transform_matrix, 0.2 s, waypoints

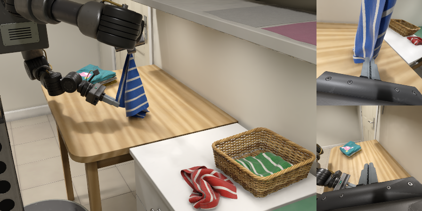R 442 -141 326, 34 83 -44, 94 -27 22, 2. L 382 -109 80, 76 -48 -44, -54 -84 0, 2. Camera -36 -1467 691, 37 83 -40, 91 -42 -2
right matrix: -0.061 0.939 0.337 0.442 0.488 -0.267 0.831 -0.141 0.871 0.215 -0.442 0.326; gripper: 0.002
left matrix: 0.369 -0.537 0.759 0.382 -0.234 -0.844 -0.483 -0.109 0.900 0.000 -0.437 0.080; gripper: 0.002

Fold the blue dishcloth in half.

right matrix: -0.063 0.946 0.319 0.439 0.489 -0.249 0.836 -0.148 0.870 0.208 -0.447 0.324; gripper: 0.000
left matrix: 0.346 -0.600 0.721 0.385 -0.285 -0.799 -0.529 -0.097 0.894 -0.022 -0.448 0.091; gripper: 0.000
